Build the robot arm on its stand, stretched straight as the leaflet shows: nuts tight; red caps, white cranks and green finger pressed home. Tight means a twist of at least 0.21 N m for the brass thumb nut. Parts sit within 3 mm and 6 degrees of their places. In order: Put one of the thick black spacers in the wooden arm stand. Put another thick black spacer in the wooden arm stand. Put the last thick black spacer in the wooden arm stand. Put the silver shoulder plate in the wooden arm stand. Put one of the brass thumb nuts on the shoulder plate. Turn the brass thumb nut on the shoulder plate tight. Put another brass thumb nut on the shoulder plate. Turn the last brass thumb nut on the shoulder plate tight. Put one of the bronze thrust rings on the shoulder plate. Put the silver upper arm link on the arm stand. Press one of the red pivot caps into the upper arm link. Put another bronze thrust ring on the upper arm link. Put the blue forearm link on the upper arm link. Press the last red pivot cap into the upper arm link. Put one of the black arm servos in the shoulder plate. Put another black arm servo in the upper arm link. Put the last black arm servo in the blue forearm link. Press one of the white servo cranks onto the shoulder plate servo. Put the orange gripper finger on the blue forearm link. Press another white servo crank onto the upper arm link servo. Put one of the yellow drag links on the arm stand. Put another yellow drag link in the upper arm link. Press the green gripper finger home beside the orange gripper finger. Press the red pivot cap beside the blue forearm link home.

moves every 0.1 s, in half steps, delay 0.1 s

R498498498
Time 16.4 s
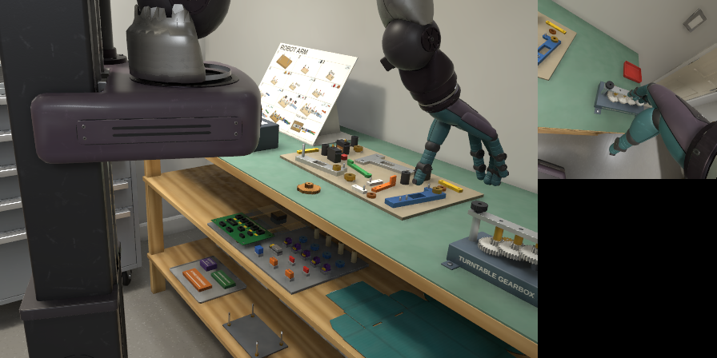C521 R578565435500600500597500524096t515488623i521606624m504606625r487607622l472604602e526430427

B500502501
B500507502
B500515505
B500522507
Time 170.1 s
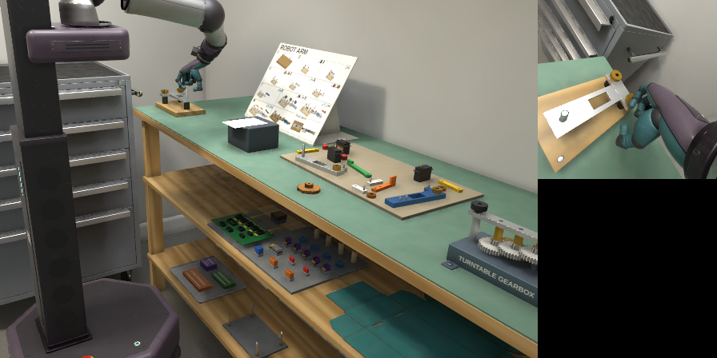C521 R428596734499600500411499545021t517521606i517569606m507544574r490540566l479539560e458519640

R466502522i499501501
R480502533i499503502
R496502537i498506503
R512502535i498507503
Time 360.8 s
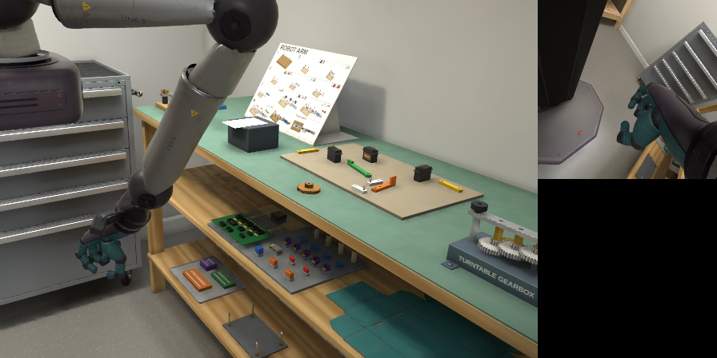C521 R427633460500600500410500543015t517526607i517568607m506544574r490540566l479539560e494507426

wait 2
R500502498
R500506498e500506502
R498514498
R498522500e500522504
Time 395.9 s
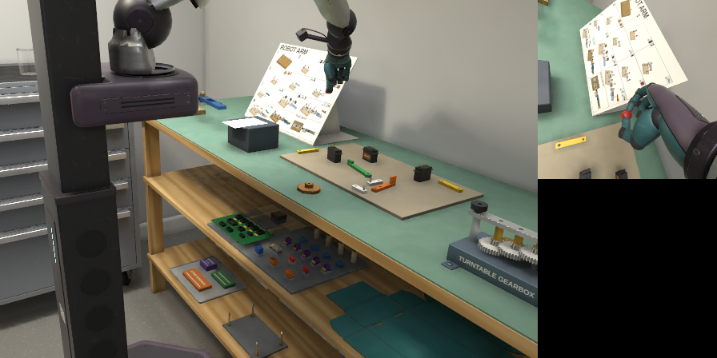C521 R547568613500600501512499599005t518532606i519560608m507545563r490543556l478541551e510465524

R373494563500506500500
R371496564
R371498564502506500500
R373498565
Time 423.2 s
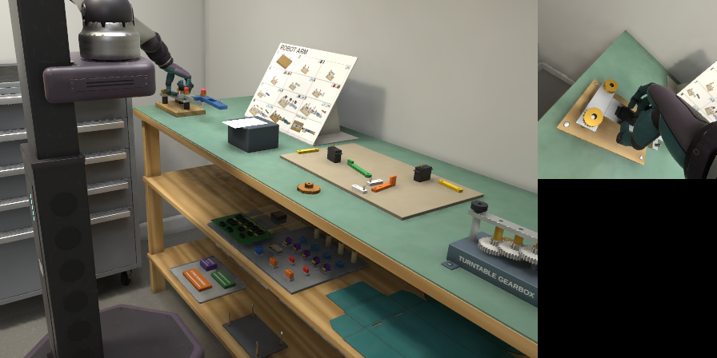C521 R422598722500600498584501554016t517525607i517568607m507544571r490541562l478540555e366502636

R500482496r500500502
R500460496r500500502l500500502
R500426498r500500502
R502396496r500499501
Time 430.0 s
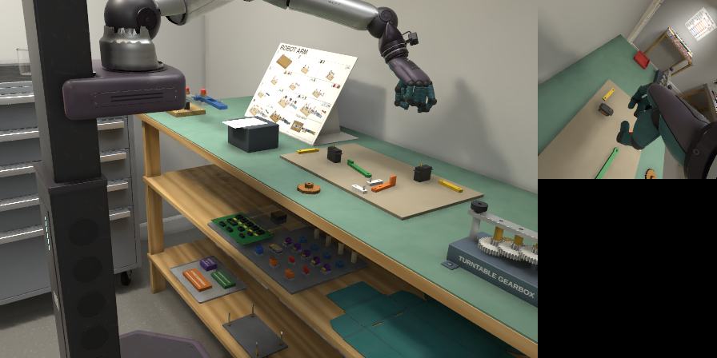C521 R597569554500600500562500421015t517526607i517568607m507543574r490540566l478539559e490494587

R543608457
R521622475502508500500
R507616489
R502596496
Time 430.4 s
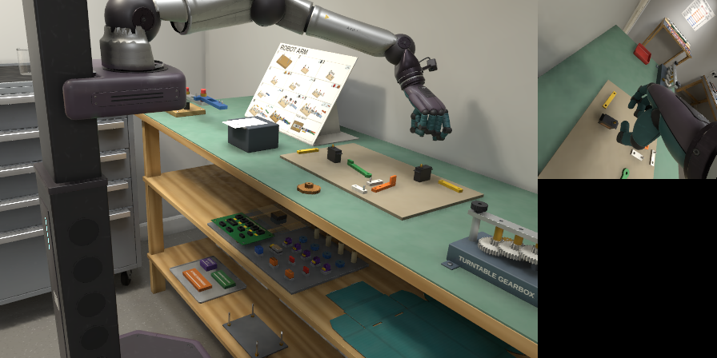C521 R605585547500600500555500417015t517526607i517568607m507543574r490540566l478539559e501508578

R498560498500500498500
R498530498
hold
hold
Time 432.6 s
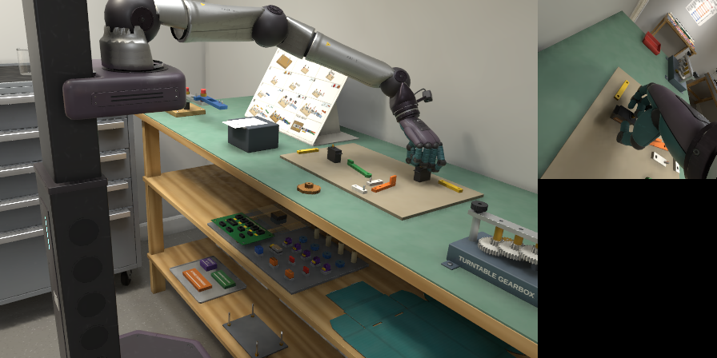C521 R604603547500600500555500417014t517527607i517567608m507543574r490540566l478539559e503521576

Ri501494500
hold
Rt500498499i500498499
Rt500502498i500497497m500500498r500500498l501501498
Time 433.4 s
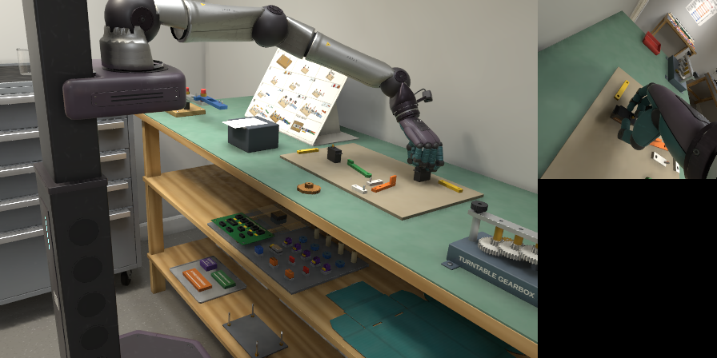C521 R604603547500600500555500417007t518531606i518562608m507543571r490540563l479540557e503521576

Rm500500497r500500497l500500498
Rm500500497r500500497l501501498
hold
Rm500500497r500501497l500501498
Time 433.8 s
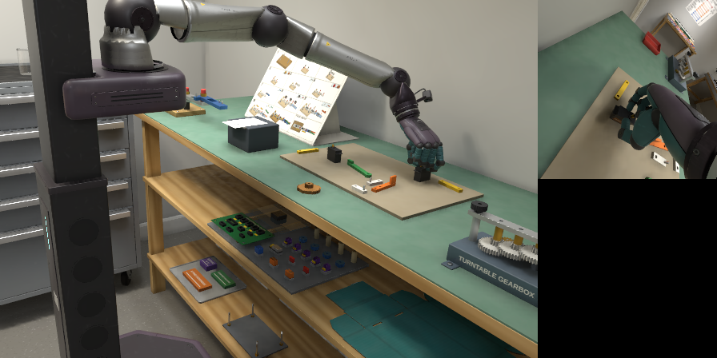C521 R604603547500600500555500417006t518531606i519562608m507543567r490540559l479540554e503521576

R498490498
R498474498
R500444498m500501498r499501499l500501498
R498410498e491448513
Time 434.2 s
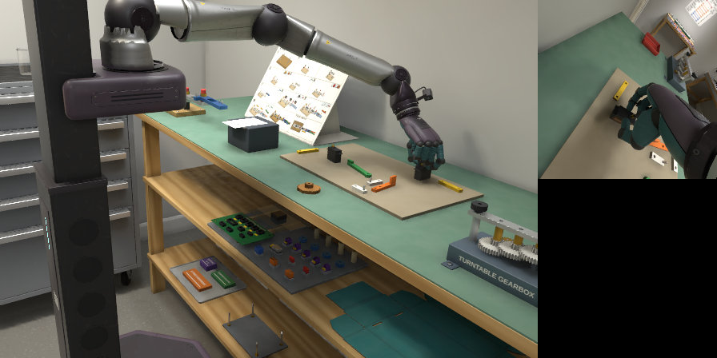C521 R604601547500600500555500417006t518531606i519562608m507544565r490541557l479541552e503520576

R496380500e490432515
R493364505500498500500m500501499r500501499e482418516
R478364517500494502500e467412526
R456376537502488502500e447408543
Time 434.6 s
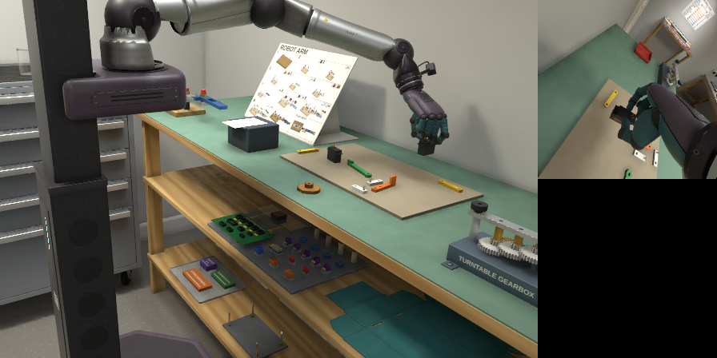C521 R604583547501600500556500417007t518531606i519562608m507545563r490542556l478542551e501510579

R430402559500482502500
R409438579500476500500
R396468591500472500500
R388486596500470500500
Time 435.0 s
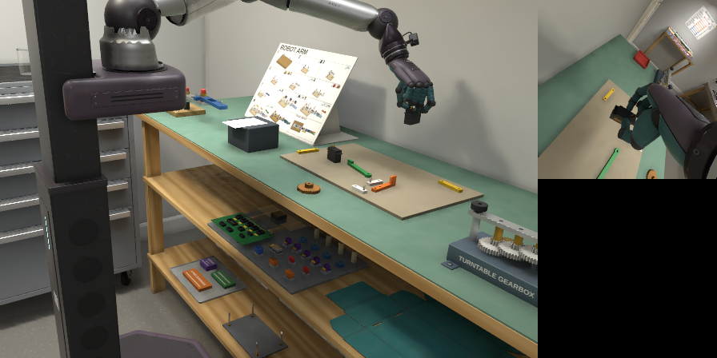C521 R593568557500600501564500423007t518531606i519562608m507545563r490542556l478542551e490495587

R388494596500470502500
R386498596500470502500
R388500596500470502500e388460541
R387500598500468500500e387464535
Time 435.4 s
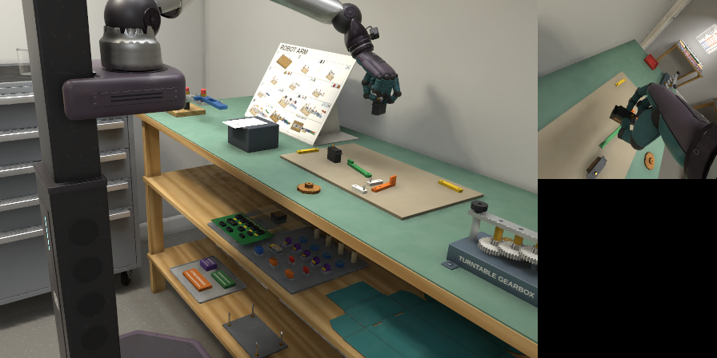C521 R575567573500600501576501435007t518531606i519562608m507545563r490542556l478542551e472485597

R389500598500468500500e388466527
R388498596502470500500e391466519
R388498596502470502500
R388498596502470502500
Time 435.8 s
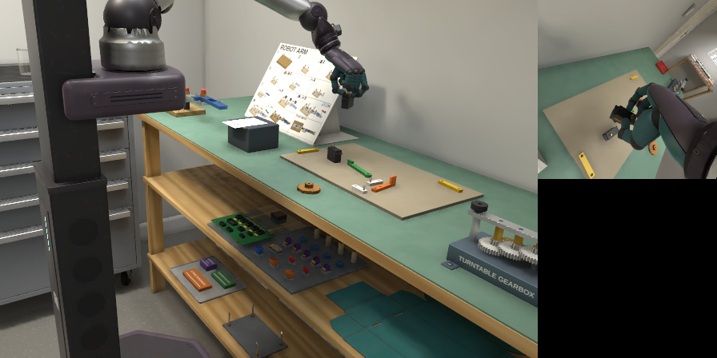C521 R557567590500600501586500450007t518531606i519562608m507545563r490542556l478542551e453479602

R388500596500468500500
R388500596500468500500
R388500596500470500500
R388498596500470502500
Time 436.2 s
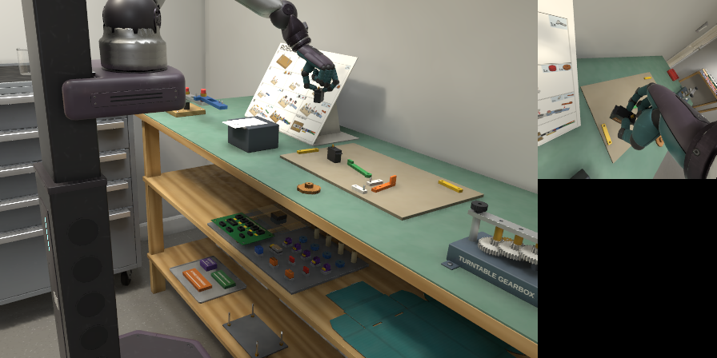C521 R539567606500600501594500466007t518531606i519562608m507545563r490542556l478542551e436474603

R391498598502470502500
R390498596502468500500
R388498596502468500500e414500488
R388498596500468500500
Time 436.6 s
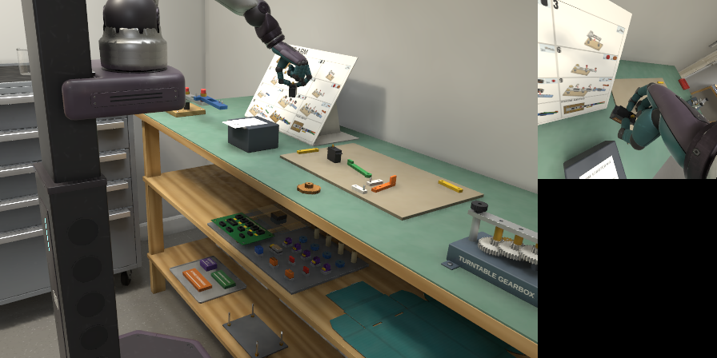C521 R521567622500600502598501482007t518531606i519562608m507545563r490542556l478542551e422472601

R389498598500470500500t501506497i500491495r500501500
R389500598500470500500
R389498598502470502500
R388498596502470502500
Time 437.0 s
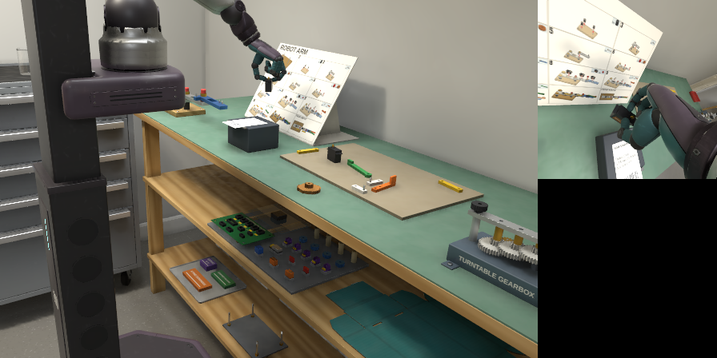C521 R503567639500600501600500500007t519531607i518562608m507545563r490543556l478542551e408473599

R388498596502468502500
R388498596500468500500
R389498598502468500500
R389498598502470500500
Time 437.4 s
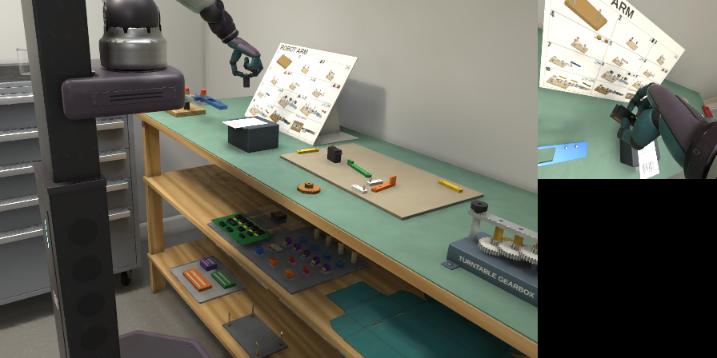C521 R485567655499600501599501517007t519531607i518562608m507545563r490543556l478542551e400474596

R388498596502470500500
R388498596502470500500e466530498
R388498596502468500500
R388498596502468500500
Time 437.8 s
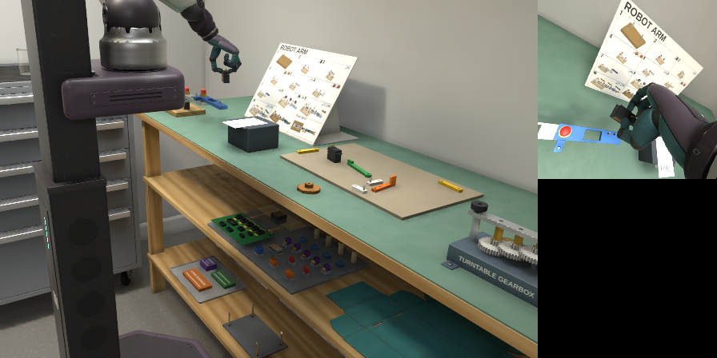C521 R467567671499600502594500534007t519531607i518561608m507545563r490543556l478542551e394477595

R388500596500468500500
R388504596502470500500
R400526588502472500500
R416556574502476502500
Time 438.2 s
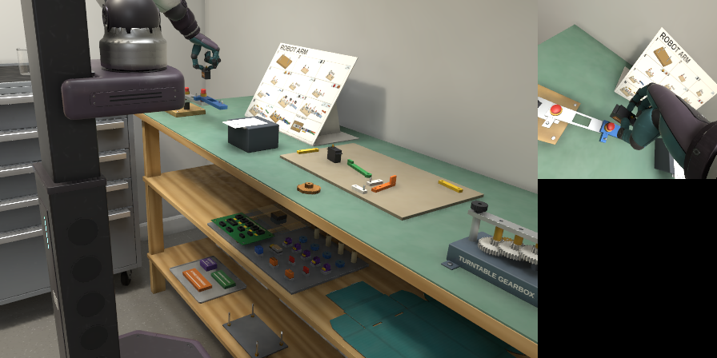C521 R449568687499600502587500550007t519531607i518561608m507545563r490543556l478542551e390482596

R440582551502484502500
R467590526502490502500
R485574508
R496544500
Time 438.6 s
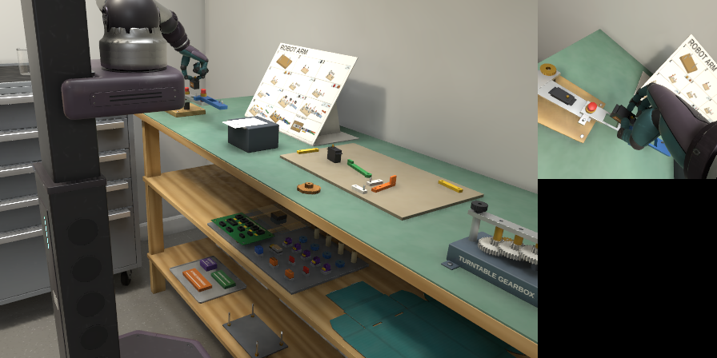C521 R440580696498600502582500557007t519531607i518561608m507545563r490543556l478542551e390492600

hold
R500504498500500500500
hold
hold
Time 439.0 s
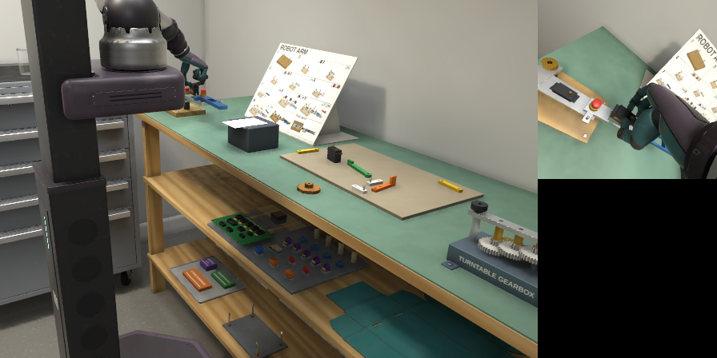C521 R440584696498600503582500558007t519531607i518561608m507545563r490543556l478542551e391495601

R504504496498488504500
R505510495497478508500
R506510497497478508500t499507497
R504506498
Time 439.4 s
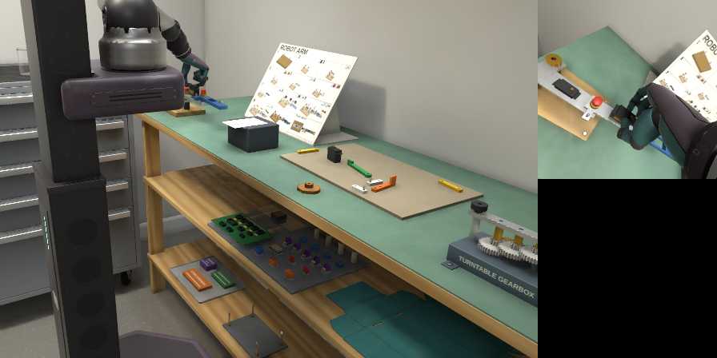C521 R440585696496600501577503563007t519531607i518561608m507545563r490543556l478542551e393493602

hold
hold
hold
hold
R500498498
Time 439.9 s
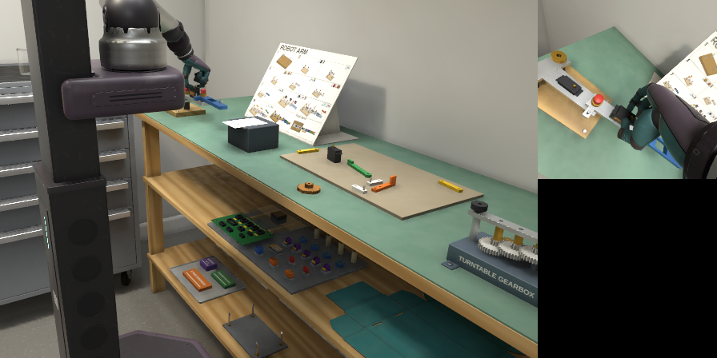C521 R440586696494600500575504566007t518531607i518561608m507545563r490543556l478542551e396491602

R500498498500502500500
R500498498500504502500
R500498496500508502500
R500498496
hold
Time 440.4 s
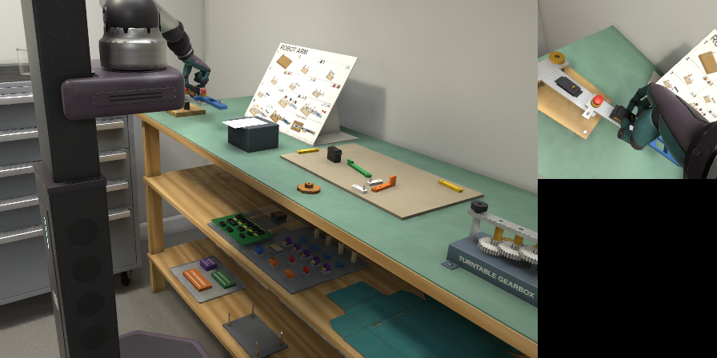C521 R440586696493600500576505564007t518531607i518561608m507545563r490543556l478542551e396492602

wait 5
R502498496
hold
hold
hold
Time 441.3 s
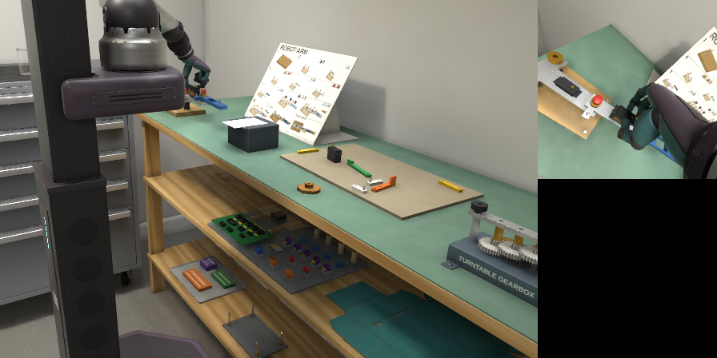C521 R440586696493600500577505563007t518531607i518561608m507545563r490543556l478542551e395492602

R500496498
R498496498
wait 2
Rt499507496
R500498498500500502500
hold
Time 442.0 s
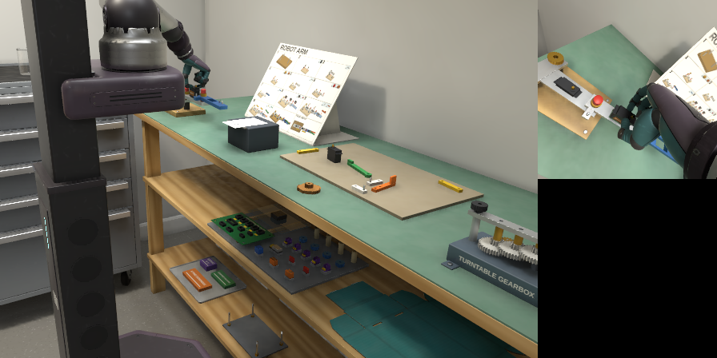C521 R440586696493600500577505563007t518531607i518562608m507545563r490543556l478542551e395492602

hold
hold
R500498496502504498500
R500500496
R500504496502504498500
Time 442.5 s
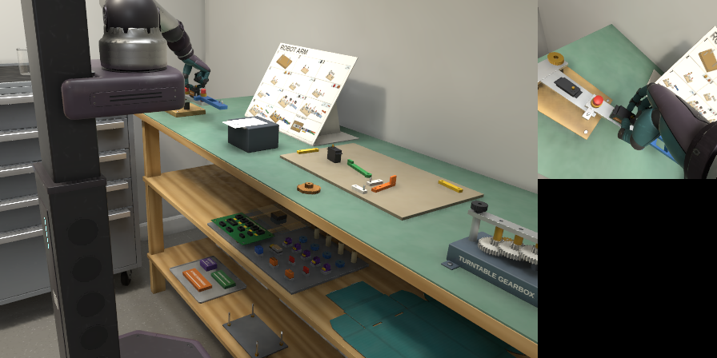C521 R440586696492600501577506563007t518531607i518562608m507545563r490543556l478542551e396492603

R500506498
R500508498
R500508498
hold
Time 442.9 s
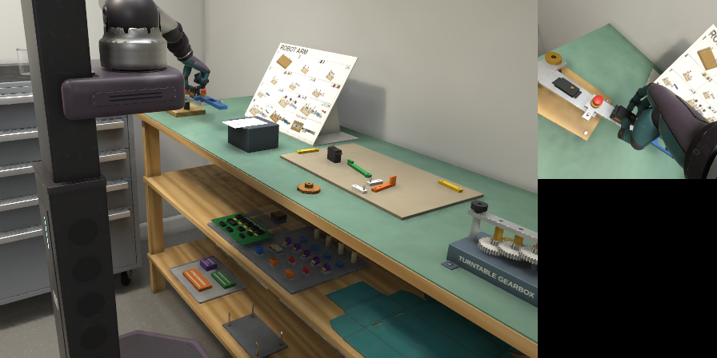C521 R440587696493600501578504562007t518531607i518562608m507545563r490543556l478542551e395493603

hold
hold
hold
R498504496
R498510498502502500500e492518501
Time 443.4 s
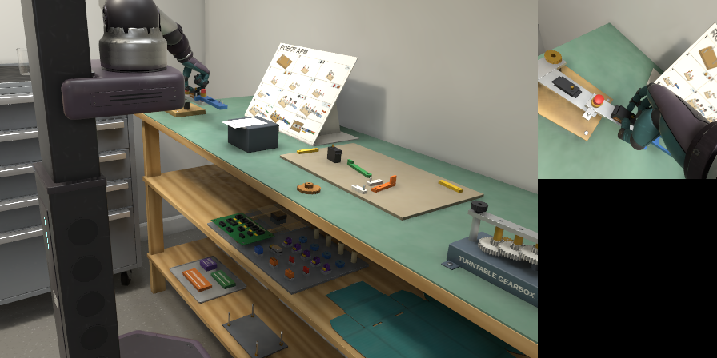C521 R440588696493600501578504562007t518531607i518562608m507545563r490543556l478542551e395494603

R498520498e492526503
R498524498
R500524496500500500500
R500518498
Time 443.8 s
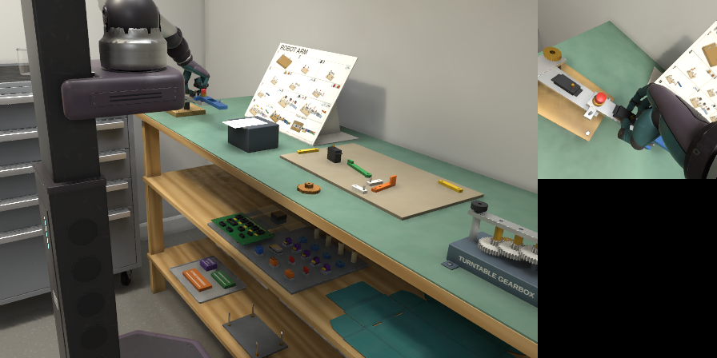C521 R440592696494600502579504561007t518531607i518562608m507545563r490543556l478542551e394497603

R500510498
hold
hold
hold
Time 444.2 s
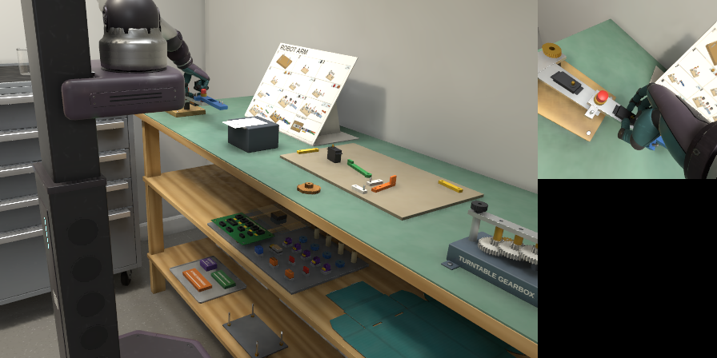C521 R440594696493600502579504561007t518531607i518562608m507545563r490543556l478542551e394498603

hold
Rt499505498i501493497
Rt500502499i501498499
Rt500499500i500501500
Rt500496501i500503500
Rt500494501i499505500
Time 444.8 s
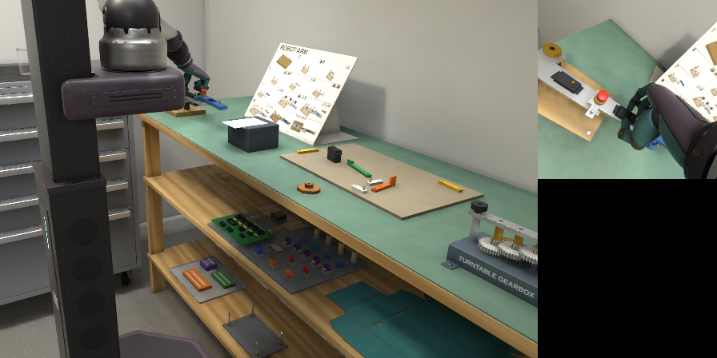C521 R440594696493600502579504561008t518531607i518562608m507545563r490543556l478542551e394498603

Rt499494501i499506500m500499505r500498503l500498504
Rt499498499m500498507r500498506l500499503
Ri500501500m500498507r500499504l500498506
Rm500500506r500500502l500499503
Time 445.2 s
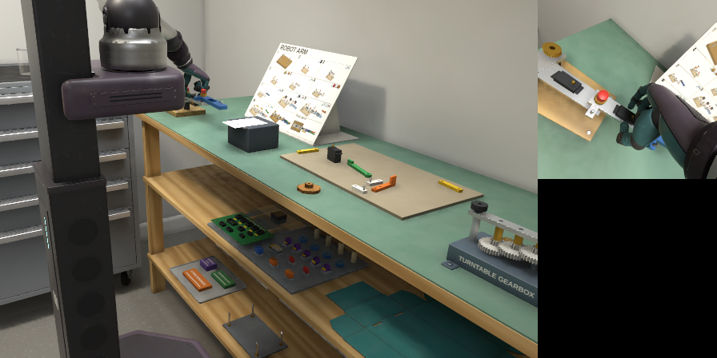C521 R440594696493600502579504561017t517524607i517568608m507544567r490541559l478540553e394499603

Rm500500505r500500502l500500502
R500496498l501500502
R500482498r500500502
R500462496r500500502
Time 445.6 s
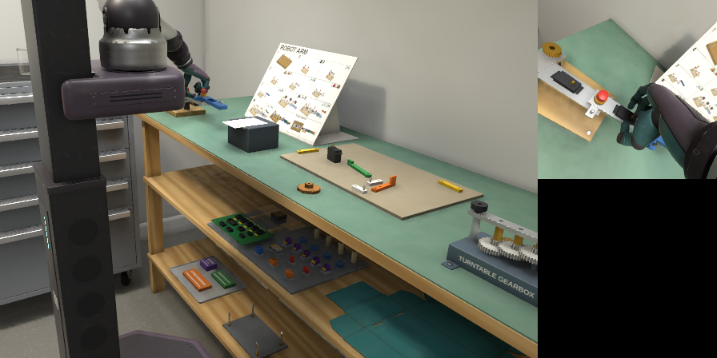C521 R440594696493600502579504561015t517525606i517568608m507543574r490541562l478540557e394498603

R500430496r500500502l500500502
R501402494500500498500r500500502
R512384484
R528382468500502498500r500499501
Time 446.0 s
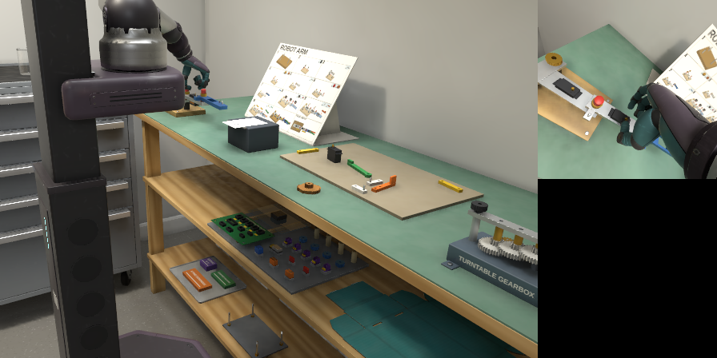C521 R440585696493600502579504561015t517525606i517568608m507543574r490541565l479539559e394492602

R554404443
R575434421500504498500
R589466405498506498500e519430472
R596484396498506498500e525440477
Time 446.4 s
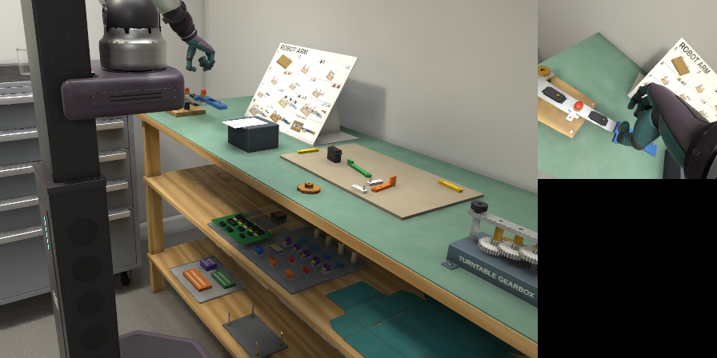C521 R447569689495600502580503560015t517525606i517568608m507543574r490540566l478539560e395478596

R598494394498506498500e534444480
R600498393500506498500e544444481
R600498393500506498500e552444482
R598498394500506500500e560446483
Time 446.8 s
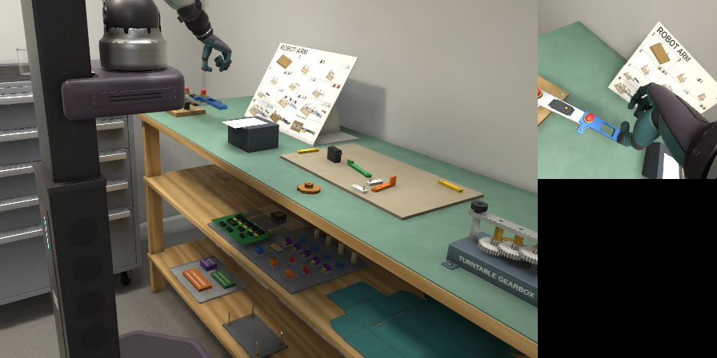C521 R463567673495600502582503558015t517525606i517568608m507543574r490540566l478539560e400468592

R598498394498506500500e568448482
R598498394498506498500
R598498394500506498500
R598498394500506498500
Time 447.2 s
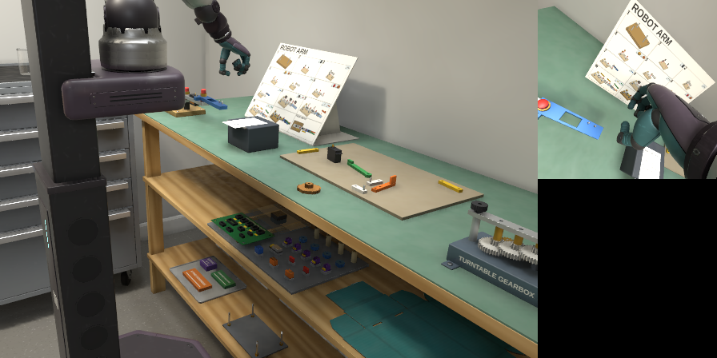C521 R479567656496600501584503555015t517525606i517568608m507543574r490540566l478539560e411459589

R600498393500506498500
R598498394500506498500
R598498396500506498500
R598498396500506500500
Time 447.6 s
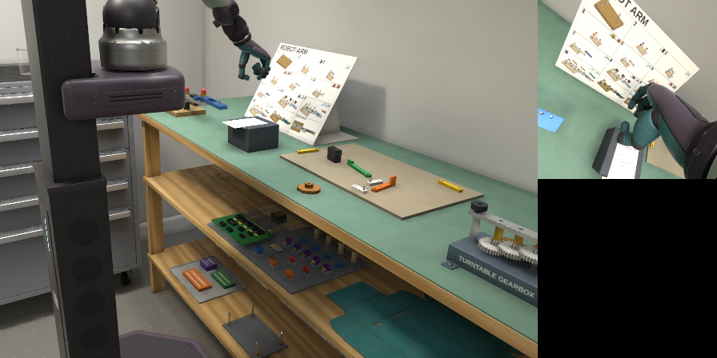C521 R496567639497600501585502552015t517525606i517568608m507543574r490540566l478539560e427451584

R598498394500506500500
R598498394500506498500
R598498394500506498500
R598498394
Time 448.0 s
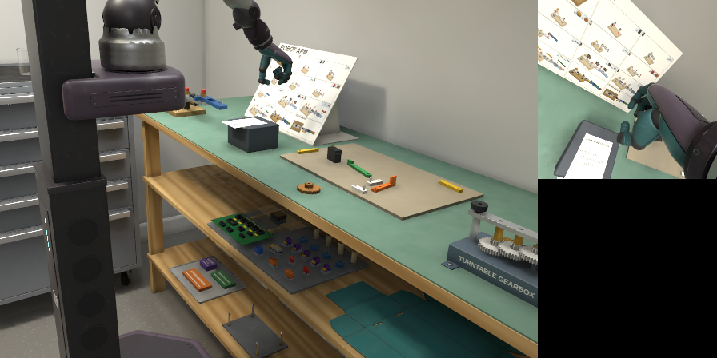C521 R512567622497600501587502549015t517525606i517568608m507543574r490540566l478539560e445446576

R600496395500506498500
R600496393500506498500
R600496393500506498500
R598498394500506498500
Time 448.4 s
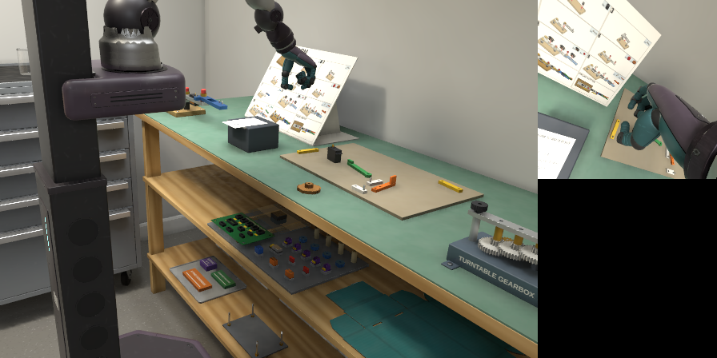C521 R528567606498600501589501546015t517525606i517568608m507543574r490540566l478539560e461443564

R598504394500506500500
R594516396500506500500
R586544409
R570576425500504498500
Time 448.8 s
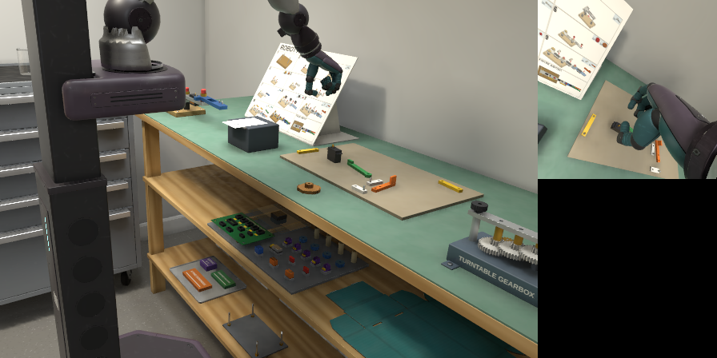C521 R544568589498600500590501544015t517525606i517568608m507543574r490540566l478539560e475444550

R544606450
R523622473
R505616489
R500598496
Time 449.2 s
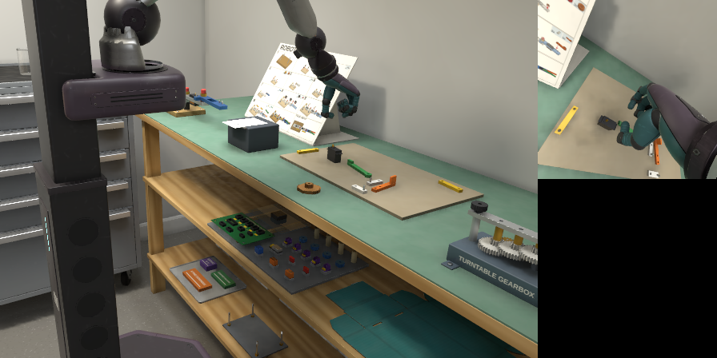C521 R553583580499600500591501542015t517525606i517568608m507543574r490540566l478539560e491455544

R498562498
R498532498
hold
R498502498500500498500
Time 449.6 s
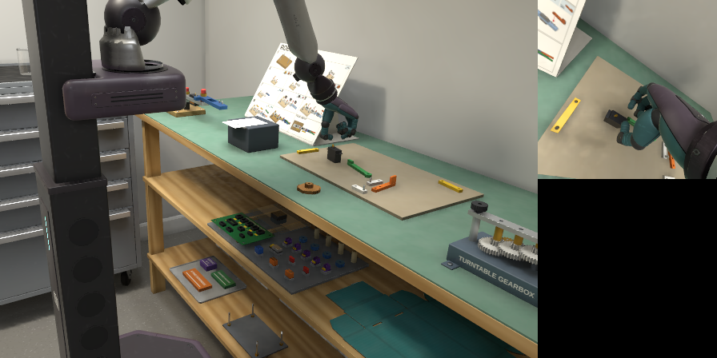C521 R554595579499600500591501542015t517525606i517568608m507543574r490540566l478539560e498463546

hold
hold
hold
R498514498
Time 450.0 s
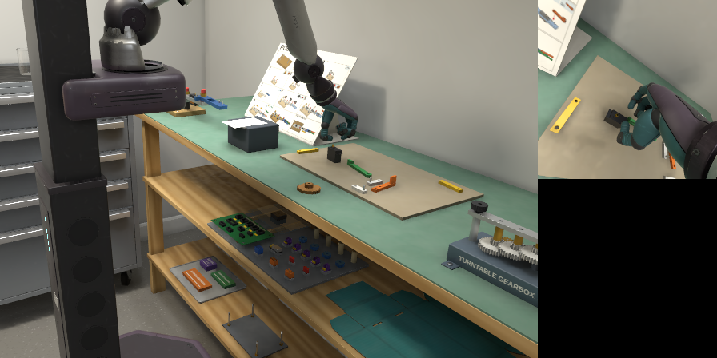C521 R554596579500600500591500542015t517525606i517568608m507543574r490540566l478539560e498464546

R496530498
R496540500
R498540500
R498530498
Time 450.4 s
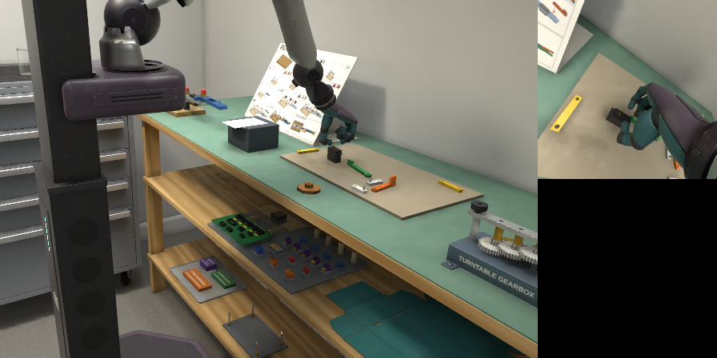C521 R553599579500600500591500542015t517525606i517568608m507543574r490540566l478539560e500467547

hold
hold
hold
hold
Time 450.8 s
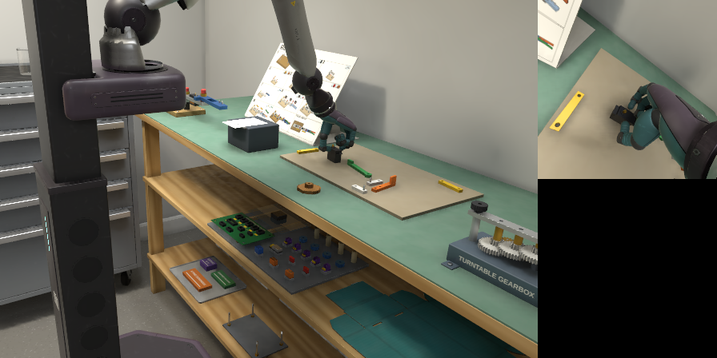C521 R553603579500600500591500542015t517525606i517568608m507543574r490540566l478539560e502470548

hold
hold
R498498500
hold
hold
R498500500
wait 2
Rt501505500i501495500
hold
Ri500494500
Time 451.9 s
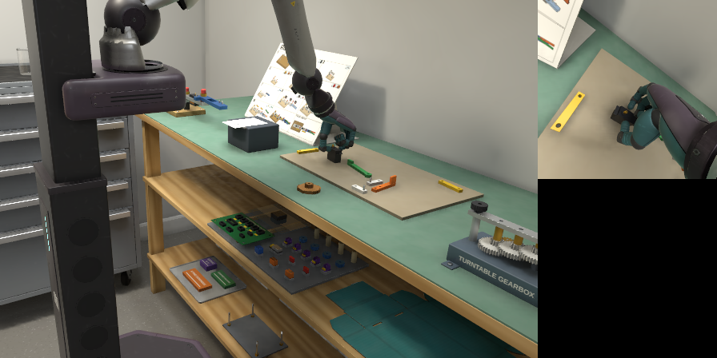C521 R553603580500600500591500542012t517528606i518565608m507543574r490540566l478539560e502470548

Rt500502500i500494500
Ri500499500
Rt500500499i501498498
Rt500503497i501495496m500500497r500500497l500500497
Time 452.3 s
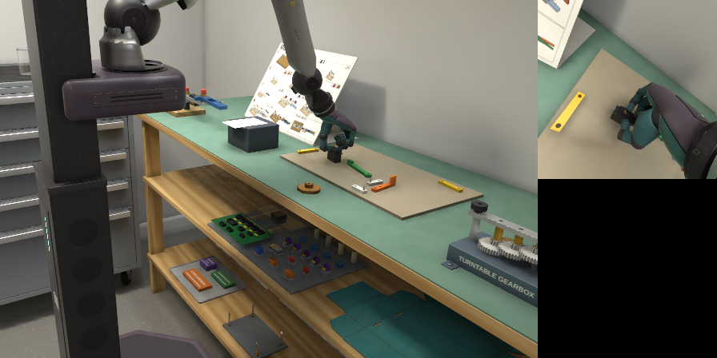C521 R553603580500600500591500542008t518530607i518562609m507543574r490540566l478539560e502470548

Rt500506497i501492496l501500497
R500498498i501493497m500500497r500500497
Rt500507498i501491497m500500497r500500497l501501498
Rm500500497l501500498
